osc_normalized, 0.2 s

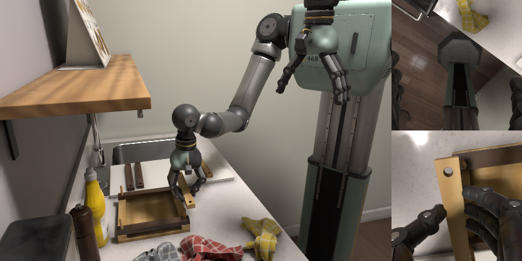R 561 -207 1007, 2 0 -100, 83 -56 2, 18, tips 0 -20 144, 23 14 146, 0 15 146, -23 16 146. L 406 64 1327, 0 0 -100, 0 -100 0, 126, tips 0 76 145, 23 -74 147, 0 -74 147, -23 -74 147. Base. Camera 1057 343 1465, -66 -67 -33, -71 70 -1

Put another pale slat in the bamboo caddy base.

[0.042, -0.025, -0.002, 0.016, 0.020, 0.013, 0.95, 0.000, 0.000, 0.000, 0.000, 0.000, 0.000, 0.000, 0.000, 0.000, 0.000, 0.000, 0.000, 0.000, 0.000, 0.000, 0.000, 0.000, 0.000, -1.00, 0.000, 0.000, 0.000, 0.000, 0.000, 0.000, 0.000, 0.000, 0.000, 0.000, 0.000, 0.000, 0.000, 0.000, 0.000]
